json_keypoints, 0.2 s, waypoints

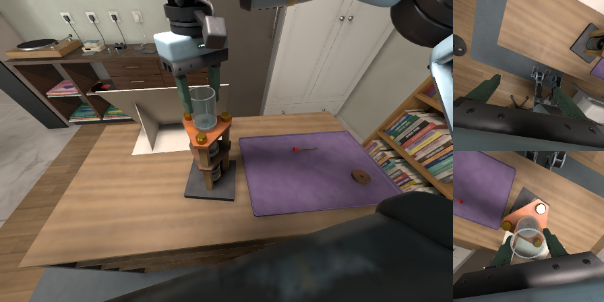R 496 -45 325, -1 0 -100, -44 90 0, 59. L 330 300 383, 0 0 -100, 0 -100 0, 110. Base. Camera 197 -20 504, 62 -17 -76, -26 -97 0
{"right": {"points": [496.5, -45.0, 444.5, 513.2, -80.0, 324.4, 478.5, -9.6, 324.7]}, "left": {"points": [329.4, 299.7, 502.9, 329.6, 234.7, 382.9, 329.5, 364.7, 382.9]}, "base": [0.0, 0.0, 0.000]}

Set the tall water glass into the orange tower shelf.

{"right": {"points": [496.2, -45.9, 438.5, 510.8, -76.5, 318.4, 480.4, -15.1, 318.6]}, "left": {"points": [329.3, 299.7, 502.9, 329.5, 234.7, 382.9, 329.5, 364.7, 382.9]}}
